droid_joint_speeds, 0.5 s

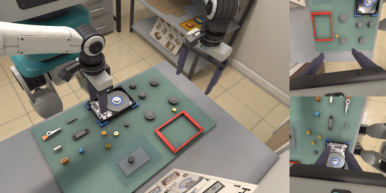R joints 106 16 -113 107 -80 69 -1, 382 -28 62, 0 0 -100, -100 5 0, 55. L joints 99 39 -97 78 97 -90 -48, 548 254 137, 0 0 -100, -100 -7 0, 112. Torso joints 348. Base. Camera 767 -223 634, -42 46 -78, 66 75 9

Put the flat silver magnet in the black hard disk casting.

[-0.07, -0.02, -0.06, -0.01, -0.09, -0.06, 0.02, 0.66, 0.00, 0.00, 0.00, 0.00, 0.00, 0.00, 0.00, 0.13, 0.000, 0.000, 0.000, 0.000]
